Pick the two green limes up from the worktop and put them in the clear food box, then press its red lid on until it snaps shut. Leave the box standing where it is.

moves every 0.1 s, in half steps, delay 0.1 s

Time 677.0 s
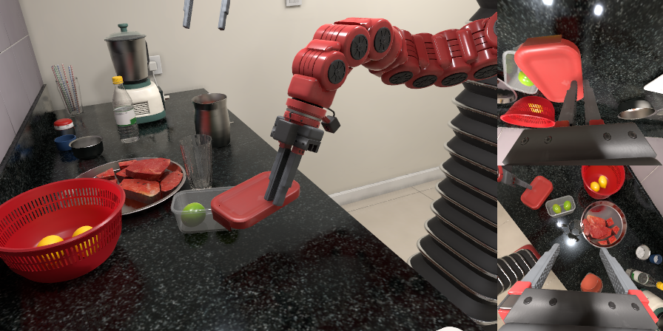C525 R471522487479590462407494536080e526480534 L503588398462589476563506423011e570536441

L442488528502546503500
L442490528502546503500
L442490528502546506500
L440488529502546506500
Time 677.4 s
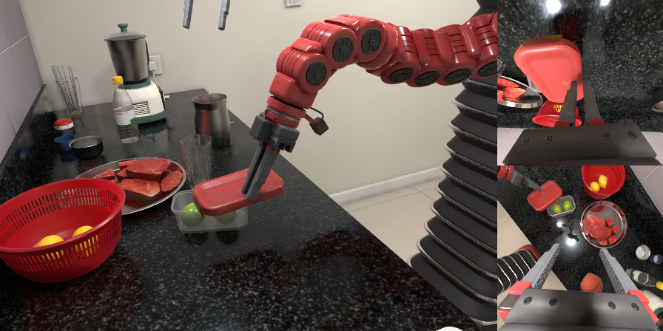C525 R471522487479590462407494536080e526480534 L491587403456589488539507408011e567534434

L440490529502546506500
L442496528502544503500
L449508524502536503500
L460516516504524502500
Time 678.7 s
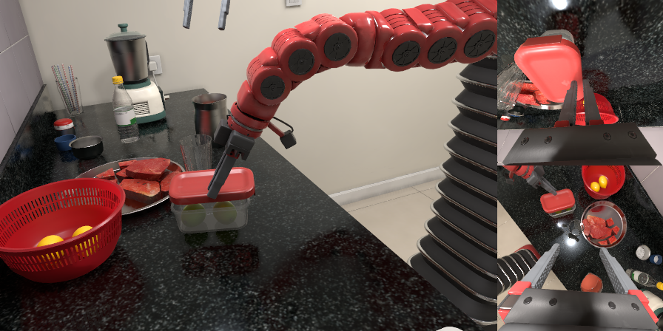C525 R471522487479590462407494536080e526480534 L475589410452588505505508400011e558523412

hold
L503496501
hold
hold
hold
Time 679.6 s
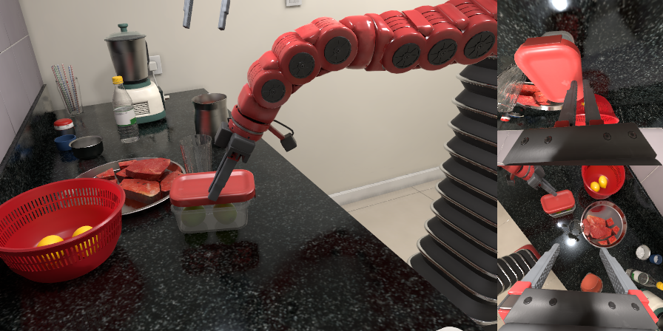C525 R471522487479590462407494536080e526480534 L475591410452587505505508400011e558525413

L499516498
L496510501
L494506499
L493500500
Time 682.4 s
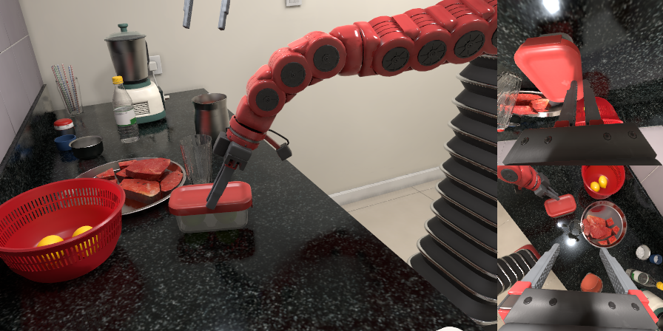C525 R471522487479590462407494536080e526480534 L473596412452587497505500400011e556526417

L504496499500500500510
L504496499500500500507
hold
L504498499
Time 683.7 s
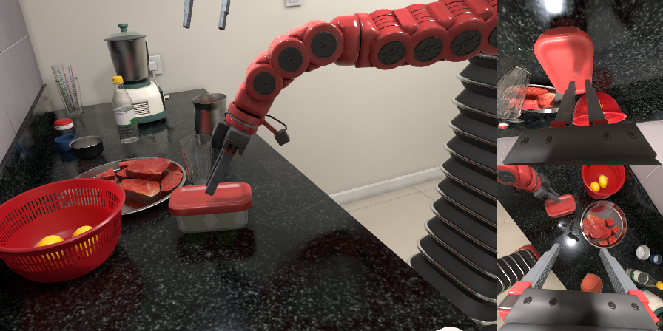C525 R471522487479590462407494536080e526480534 L473591419451587497505500400018e556524422

L503524512500500500496
L504510502
L503500501499500503497
hold
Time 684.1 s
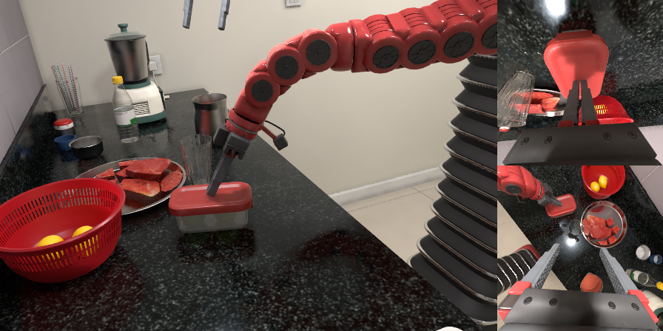C525 R471522487479590462407494536080e526480534 L473596423452588497505500400004e556526424

L503496501500500500500
L504498499
hold
hold
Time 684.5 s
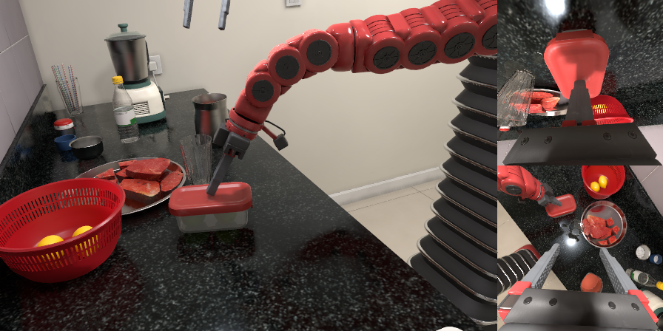C525 R471522487479590462407494536080e526480534 L473596423451587497505499400000e556526424

hold
L504500499
L504504499
L503508501
L503510501
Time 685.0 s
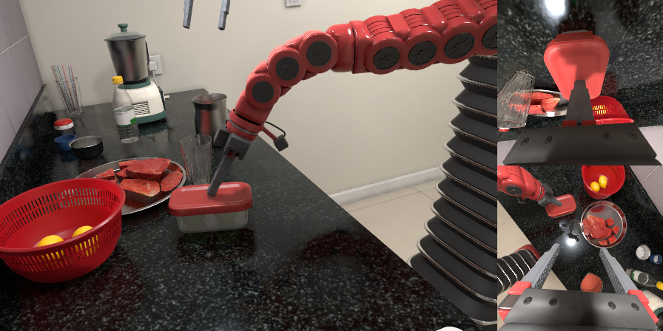C525 R471522487479590462407494536080e526480534 L473597423452587497505499400000e556527424

L504512499
L504516499
L504522499
L503524498
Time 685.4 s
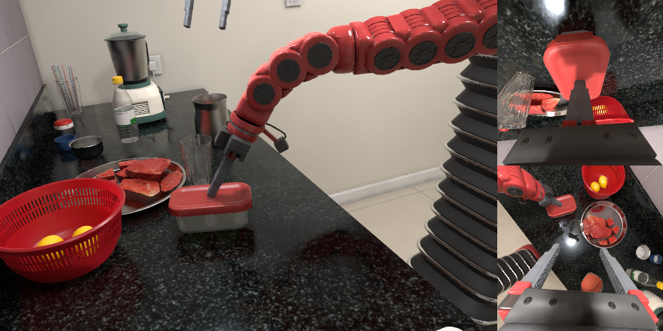C525 R472521487479590462407494536080e526480534 L473597423451587497505499400000e556527424

L503528498
L499500498500500500500
L502500499501500497500
hold
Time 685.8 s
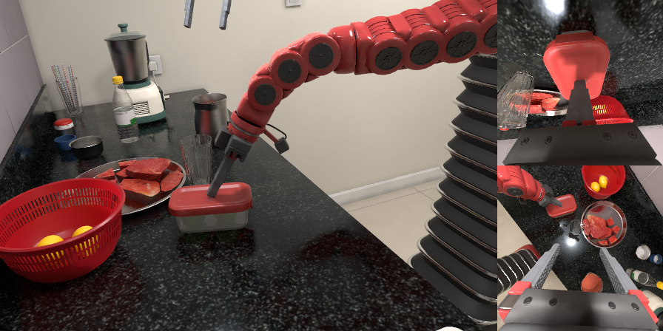C525 R472522487479590462407494536080e526480534 L473597423450587497505499400000e556527424

hold
hold
hold
L507482500
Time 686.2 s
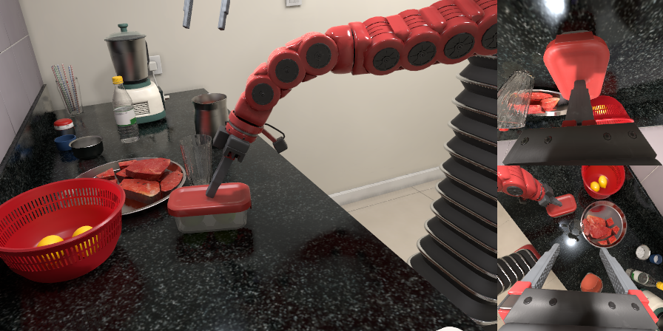C525 R471522487479590462407494536080e526480534 L472597423451587497505499400000e556527424

L510460501499500498540
L514432500500500500540
L523418502500502500540e514482517
L527412501500500500540e517490537
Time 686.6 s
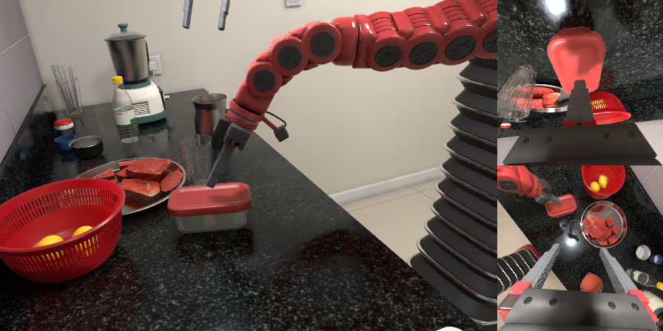C525 R471522487479590462407494536080e526480534 L474590423451587497505499400000e557525425

L527414501499500498540e507496551
L527428504501500497540e499498546
L522440505499500498540e496492534
L516464502499500498540e498494518
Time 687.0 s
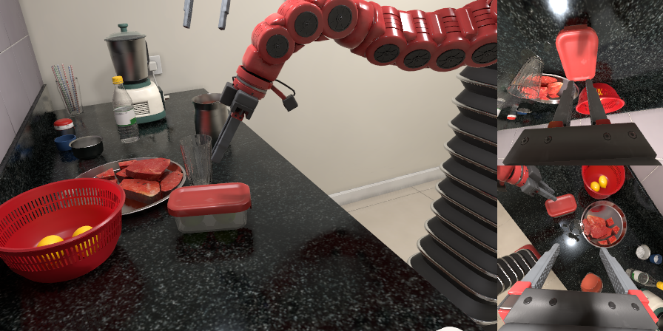C525 R471522487479590462407494536080e526480534 L478575423451587498505500400030e560524433

L507480500499500498540
L505492497499500498529
hold
hold
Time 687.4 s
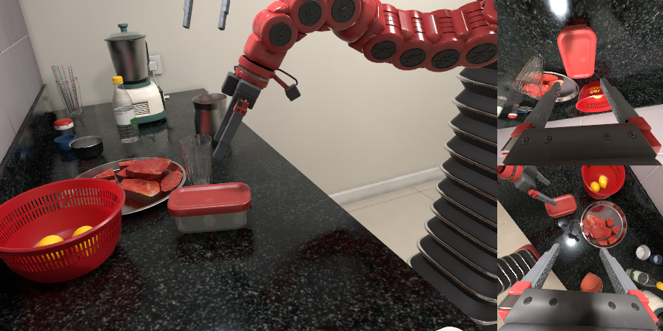C525 R471522487479590462407494536080e526480534 L479572423451587497505500400080e560523436

L503498501
hold
hold
hold
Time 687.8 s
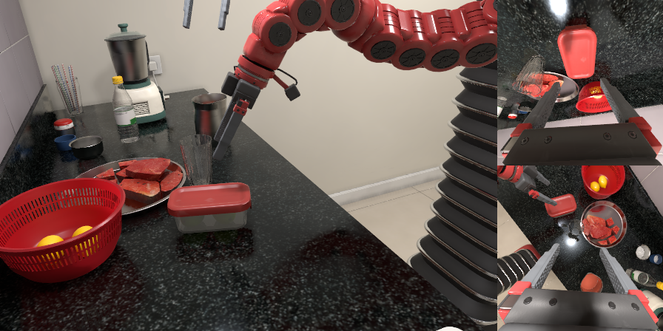C525 R471522487479590462407494536080e526480534 L479572423451587497505499400080e560523436

hold
hold
hold
hold
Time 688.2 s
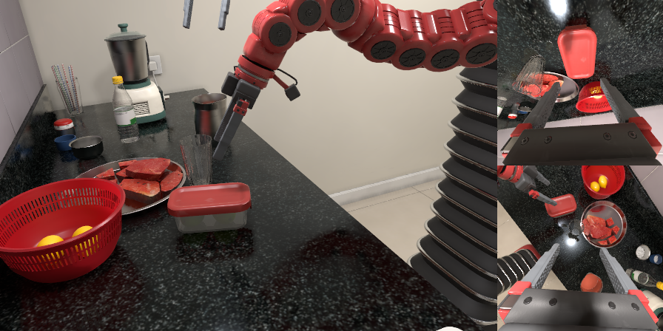C525 R471522487479590462407494536080e526480534 L479572423451587497505500400080e560523436

hold
hold
hold
hold
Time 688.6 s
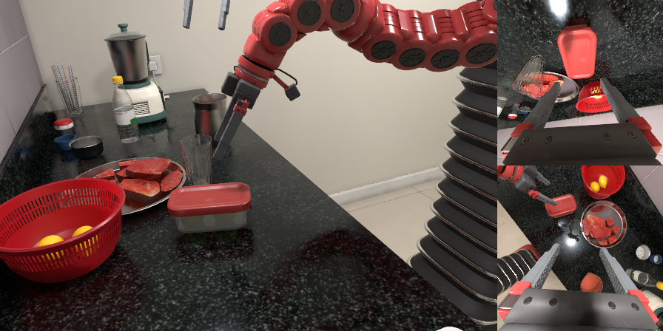C525 R471522487479590462407494536080e526480534 L479572423451587497505500400080e560523436

done
